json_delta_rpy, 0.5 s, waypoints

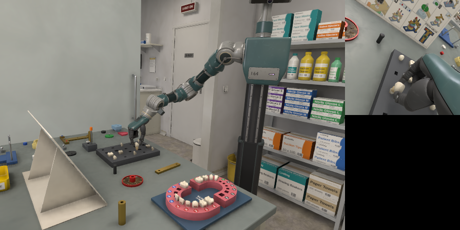R 350 -530 87, 0 0 -100, 79 -61 0, 6, tips 15 32 124, 15 63 126, 6 44 65, -10 41 58, -22 41 53. Base. Camera 1257 -6 459, -92 -34 -21, -36 93 4

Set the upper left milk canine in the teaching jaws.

{"arm": {"position": {"x": 90.4, "y": 132.2, "z": -1.9}, "rotation": {"roll": 0.1, "pitch": 0.1, "yaw": -14.9}, "grip": 0.00, "thumb": {"thumb_x": 0.6, "thumb_y": 7.7, "thumb_z": -1.9}, "index": {"index_x": 0.7, "index_y": -8.1, "index_z": -2.3}, "middle": {"middle_x": 0.0, "middle_y": 0.5, "middle_z": -2.0}, "ring": {"ring_x": -0.9, "ring_y": 1.2, "ring_z": -1.6}, "little": {"little_x": -0.1, "little_y": 0.3, "little_z": -1.7}}, "base": {"forward": 0.1, "left": 0.0, "turn_left": 0.0}}
